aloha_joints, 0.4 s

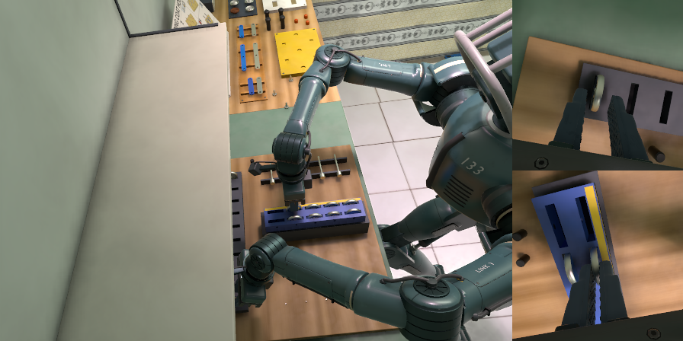R joints 104 15 -95 83 -76 90 -112, 480 -20 114, 0 0 -100, -1 -100 0, 6. L joints 112 27 -125 77 -83 54 -131, 636 181 66, 42 -1 -91, -1 -100 0, 22. Torso joints 249. Base. Camera 522 566 969, 4 -64 -77, -99 7 -11
[1.957, 0.468, -2.185, 1.351, -1.455, 0.935, -2.293, 0.20, 1.817, 0.263, -1.662, 1.447, -1.332, 1.570, -1.958, 0.06, 0.249, 0.000, 0.000, 0.000]

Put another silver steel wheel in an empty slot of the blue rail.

[1.940, 0.461, -2.185, 1.336, -1.460, 0.925, -2.295, 0.00, 1.801, 0.262, -1.672, 1.452, -1.347, 1.557, -1.958, 0.16, 0.249, 0.000, 0.000, 0.000]
